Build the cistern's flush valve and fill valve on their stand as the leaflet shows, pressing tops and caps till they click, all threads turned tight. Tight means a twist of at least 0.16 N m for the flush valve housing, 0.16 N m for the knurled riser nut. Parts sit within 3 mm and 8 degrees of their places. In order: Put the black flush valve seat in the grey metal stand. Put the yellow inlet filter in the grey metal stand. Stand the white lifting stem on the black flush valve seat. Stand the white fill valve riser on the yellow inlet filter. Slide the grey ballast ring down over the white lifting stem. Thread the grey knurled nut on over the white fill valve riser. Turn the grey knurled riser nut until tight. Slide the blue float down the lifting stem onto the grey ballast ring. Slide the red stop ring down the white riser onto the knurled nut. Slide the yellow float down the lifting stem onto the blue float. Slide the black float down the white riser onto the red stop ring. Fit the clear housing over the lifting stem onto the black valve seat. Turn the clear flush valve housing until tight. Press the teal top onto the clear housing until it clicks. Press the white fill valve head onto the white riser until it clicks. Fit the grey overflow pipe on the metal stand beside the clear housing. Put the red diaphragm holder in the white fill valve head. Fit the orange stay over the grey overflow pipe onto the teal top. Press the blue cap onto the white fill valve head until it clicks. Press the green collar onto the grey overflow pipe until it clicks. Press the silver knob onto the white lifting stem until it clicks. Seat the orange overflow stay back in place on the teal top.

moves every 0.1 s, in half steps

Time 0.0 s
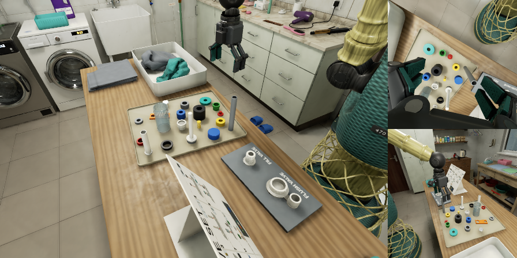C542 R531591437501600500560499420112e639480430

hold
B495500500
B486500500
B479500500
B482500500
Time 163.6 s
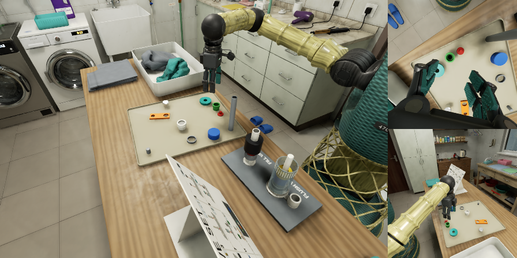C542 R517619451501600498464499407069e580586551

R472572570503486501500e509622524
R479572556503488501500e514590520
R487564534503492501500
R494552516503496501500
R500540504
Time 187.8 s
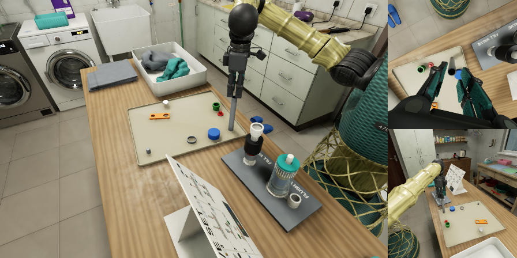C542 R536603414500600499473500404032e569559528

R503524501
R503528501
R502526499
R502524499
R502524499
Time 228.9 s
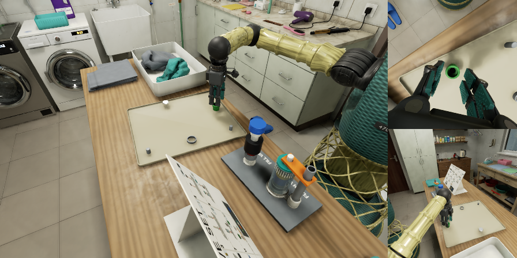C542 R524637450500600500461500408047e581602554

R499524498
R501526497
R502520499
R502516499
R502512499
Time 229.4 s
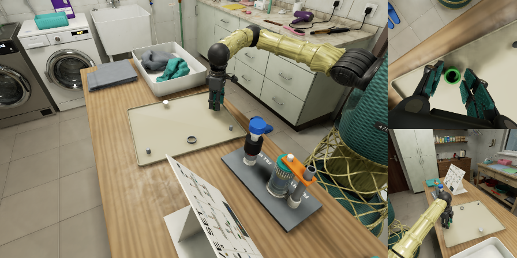C542 R524643450500600500461500408047e581604554

R500506500
hold
hold
R502498499500500500460
R502498499500500500460
R501498497500500500460
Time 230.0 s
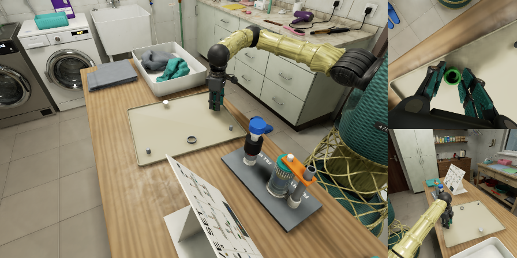C542 R524643450500600499461500408033e581604554

R501500497500500500467
hold
hold
R502478499
R503456497
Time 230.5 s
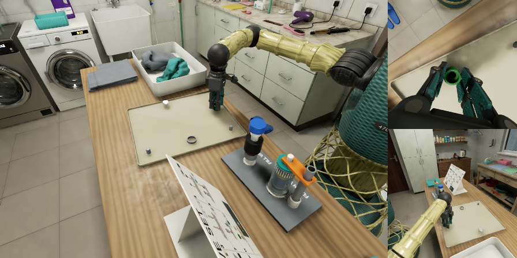C542 R524642450500600499461499408032e581604554

R505436487
R509422472
R514416454
R521418440502498499500
R525426429
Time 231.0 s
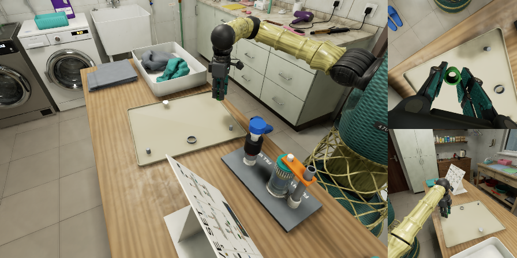C542 R527622441500600500462500408032e576588547

R526432422500498500500e473420451
R526440418498498501500
R527448415498496501500
R530452412
R531454409499498498500
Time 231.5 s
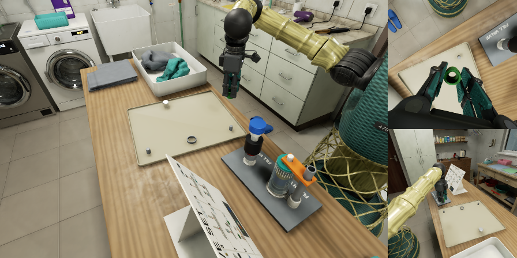C542 R535606418500600501464500407032e569565531

R530458407497498499500e481434429
R530464407498496501500e482440427
R530468407e485440423
R531468404497498499500e488440420
R533472404497496499500e490446419
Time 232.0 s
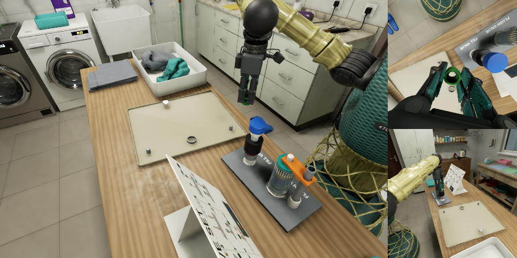C542 R543595392500600501466501406032e565546509

R533476404e492450416
R530478403498498501500e493454413
R532480402498496501500e495458412
R532482402e497462411
R532486402500498500500e498468409
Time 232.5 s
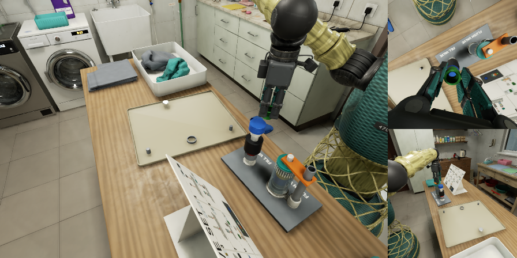C542 R551590368500600500469500405032e564533484

R532490402498496501500e500472408
R532496402e502476409
R532502402497498499500e503480406
R530508403497496499500e504488408
R525516420e502496422
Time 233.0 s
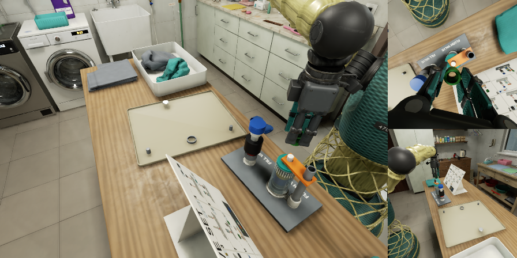C542 R561588338500600500472500404032e565526458

R519524441e499502444
R510528465498500501500e495506465
R505528482
R501518493
hold
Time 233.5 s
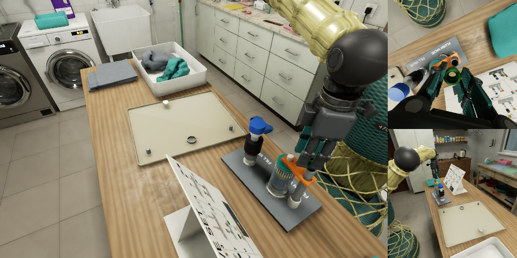C542 R564595329500600500473500404032e564527448

hold
hold
R516502497
R532506492
R527508492
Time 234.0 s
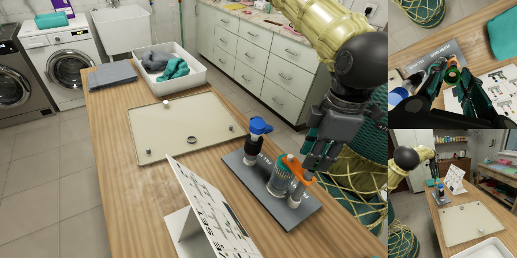C542 R568596328500600500473500404032e565526447

R514510496
R503514501
R501516502
R500518500e491512500
R500518500
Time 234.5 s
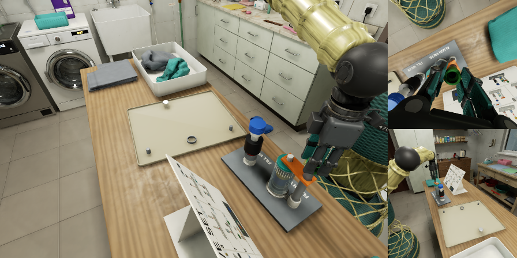C542 R569600328500600500473500404032e564527446

R500516500
R500510500
R502504499
hold
hold
R500510500
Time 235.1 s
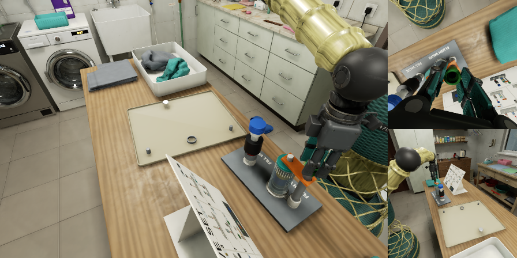C542 R569602328500600500473500404032e564528446

R500514500
R500520500
R500524500
hold
hold
R498512501
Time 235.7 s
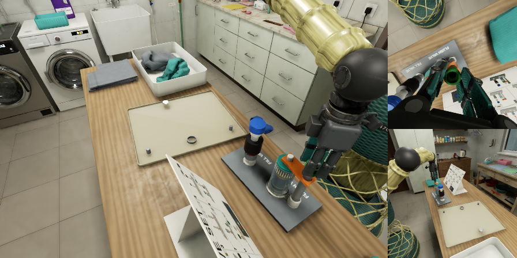C542 R570602328500600499473499404032e564527446

R498502501502498499514
R500500500e496506500
hold
hold
R500496500
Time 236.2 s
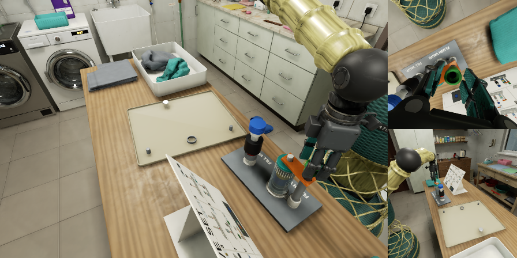C542 R569602328500600500473500404046e564528446

R499480498
R498458501
R493438510500502500500e511482515
R484432523500506500497e511486528
R462452548500510500500e503494549
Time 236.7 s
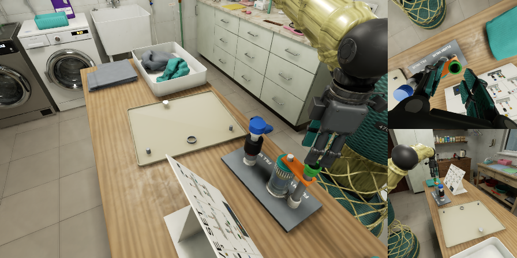C542 R568591329500600500472500404046e566525450

R444476570500514500500e495506571
R434496583500516500500e490514579
R432506583500516500500e492518578
R436510582502516499500e492522574
R436514582503518501500e493524571
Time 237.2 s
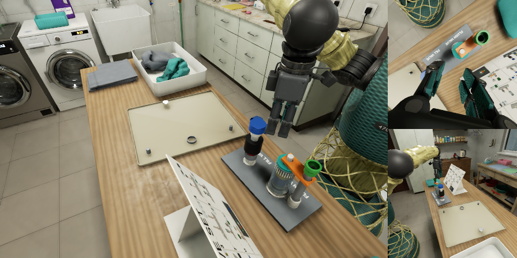C542 R552588350501600499459499409043e564529471

R433516581501518502500e495526571
R435518580500516500500e496528568
R436520582502516499500e497530565
R436520582503516501500e498530563
R437522579501516502500e499532560
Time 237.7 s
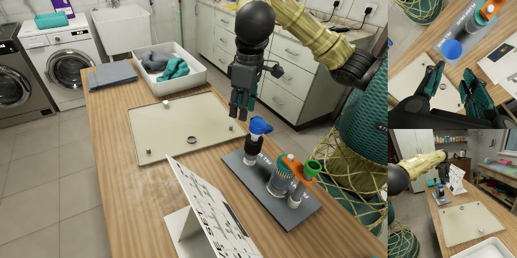C542 R533593372501600499445500416043e562537490

R437522579501516502500e500532559
R437524579503516501500e501534555
R437526579503516501500e502534552
R435528580501516502500e503536551
R437526579500516500500e504534548
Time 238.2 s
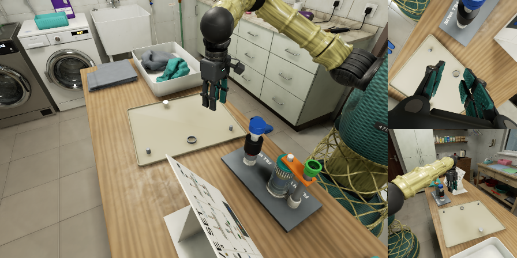C542 R514601397500600499432500427043e563547506

R439528578500516500500e503534545
R438530576501516502500e503534540
R438530576503516501500e503534536
R437530579503516501500e502536534
R439532578501514502500
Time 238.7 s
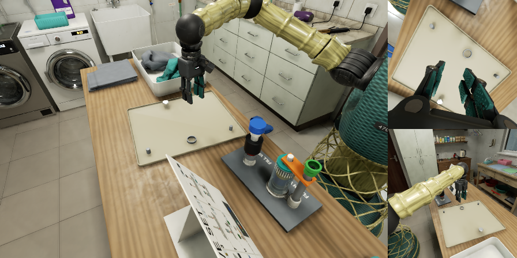C542 R496609419501600500421500439043e563557518

R440534576501514502500
R440534576501516502500
R440536576501516502500e501530522
R440540576501516502500e498534519
R439542574501514502500e498530514
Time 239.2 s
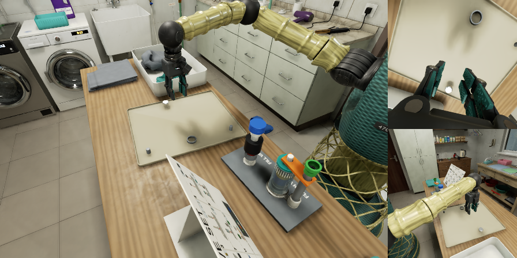C542 R479620440501600499413500451043e564566525

R440546571503514501500e498526510
R447546566501514502500
R457546555501512502500
R468540541501508502500
R479534523501506502500
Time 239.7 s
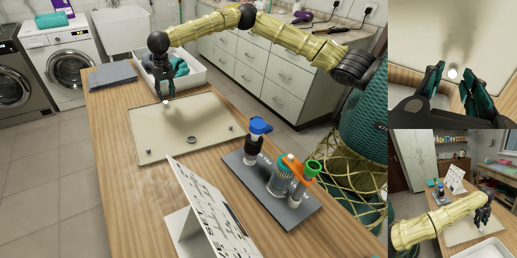C542 R466632457501600499408501461043e563572526

R492528510
R499514503
hold
R504494494
hold
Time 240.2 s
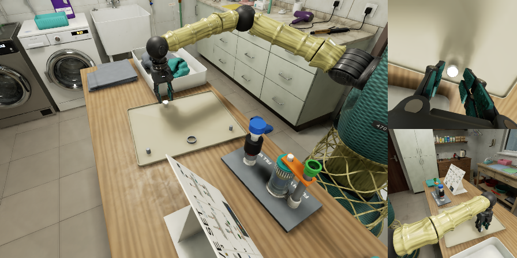C542 R463638460500600499407500463043e563572526

hold
hold
R503498497
R505500496
hold
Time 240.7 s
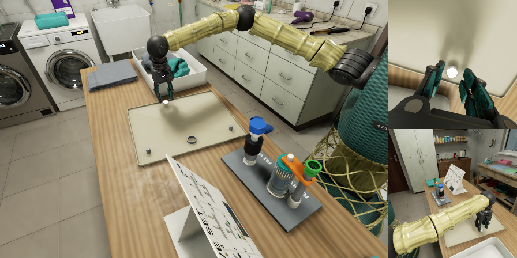C542 R464637459500600500407500462043e563572526

hold
hold
R499502503
R497506503
R494516507
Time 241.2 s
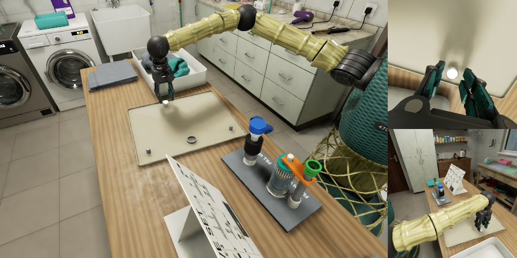C542 R464637458500600500407500462043e563573526

R495524509
R498528505
R500524500e497516503
R502518499e496512502
R503510497e498506501
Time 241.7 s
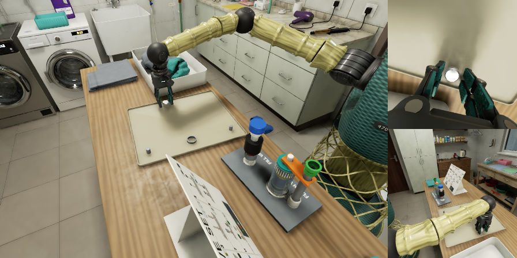C542 R463644460500600500407500463043e562575527

R505502496
hold
hold
R505498496500500500460
R503498497500500500460
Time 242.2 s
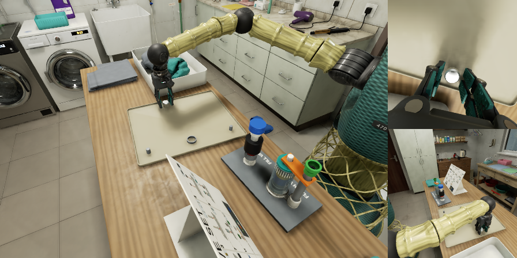C542 R463645460500600499407500462042e562575527

R504498498500500500460
R502500499500500500490
R502502499500500500490
R502502499500500500490
hold
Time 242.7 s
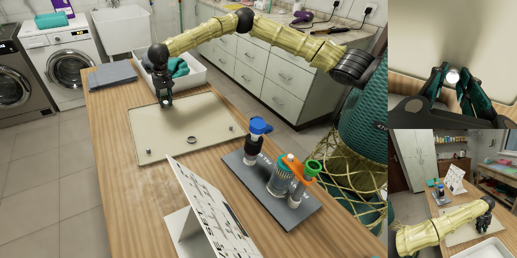C542 R463645459500600499407500462029e562575527

hold
hold
hold
hold
hold
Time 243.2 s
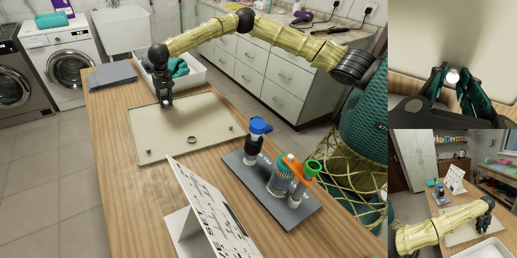C542 R464645460500600499407500462029e562576527

R497500503
R496502506
hold
hold
R500498500
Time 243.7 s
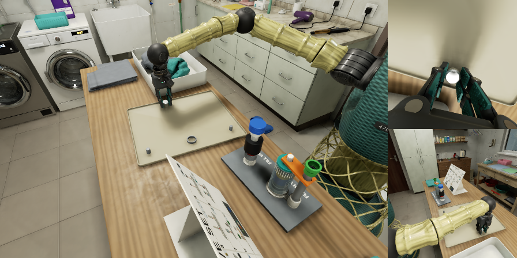C542 R463645460501600499407500462029e562576527

R502482499
R506458493
R519436478501498502500
R531426462503494501500
R545426444502490499500e504478494
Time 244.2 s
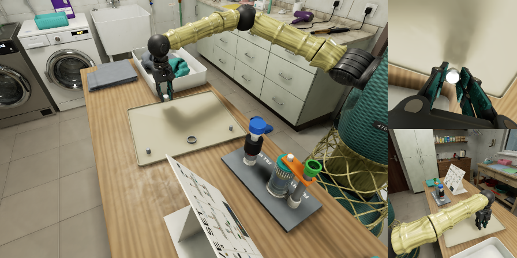C542 R466634457500600500408500461029e564571527

R554430429500490500500e500480491
R561438422500490500500e503478492
R565444420501488497500e500476487
R563452421501488497500e500478485
R563456421499488498500e500478485
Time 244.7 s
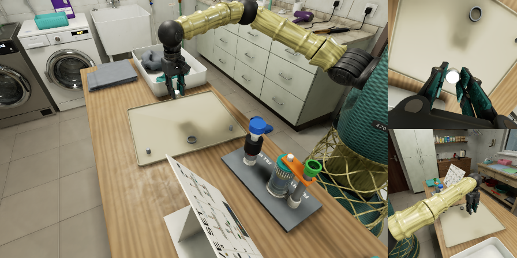C542 R481617437500600500413500451029e564563523

R561460422499486498500e499478483
R560464424499486498500e497476479
R559470427499488498500e496476477
R557472428497488499500e497472473
R558474425497488499500e496470467
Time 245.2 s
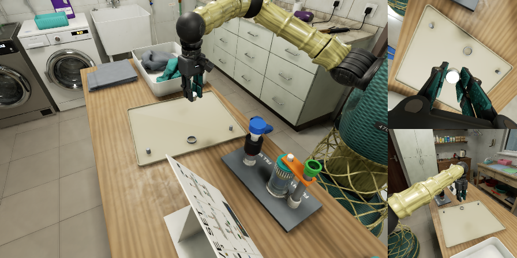C542 R499607416500600500419500441029e564555516

R564470418499488498500e498466461
R568470417499486498500e496464458
R568470417500486500500e497464455
R565474420500488500500e496466453
R565480420499488498500e497468451
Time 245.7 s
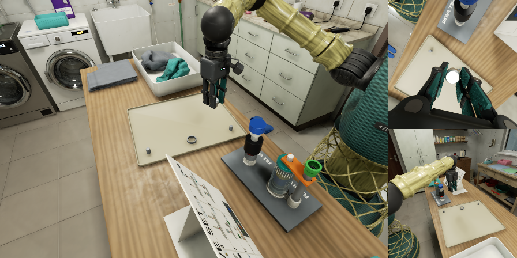C542 R517599394500600501427500431029e563545504

R566480417497486499500e498466446
R567480415497486499500e499466444
R566482417499486498500e499466439
R566486417499486498500e500470436
R567488415500488500500e501472434
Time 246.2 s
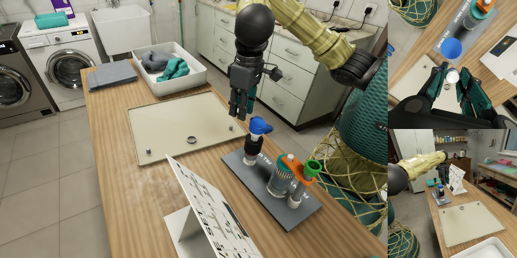C542 R535594371500600500437500422029e563535487

R568490417500488500500e502472431
R568496417497486499500e502476431
R564504418497486499500e500480432
R553512432499490498500e499488439
R542518448499492498500e498494452
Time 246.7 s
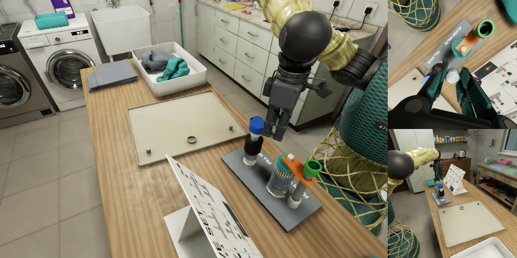C542 R552594350500600501447501415029e563528468

R527524468498494501500e498502470
R514526483
R506516493
R501504497
hold
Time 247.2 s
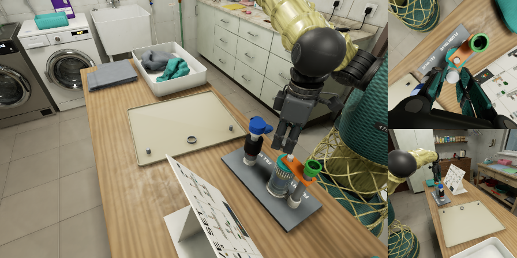C542 R556599345500600500449500414029e563529463

hold
R518504487
R533508476
R528508479500498500500
R513508490
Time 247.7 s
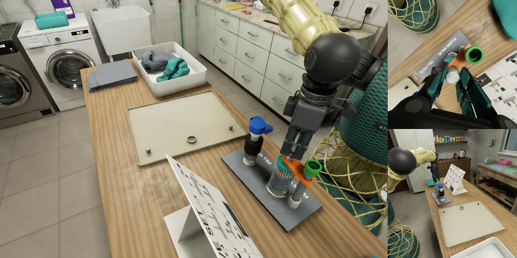C542 R562600341500600500450500414029e564527460

R502512499e492508497
R500514500e491510500
R502516499e495508498
R502516499e497506497
R500512500
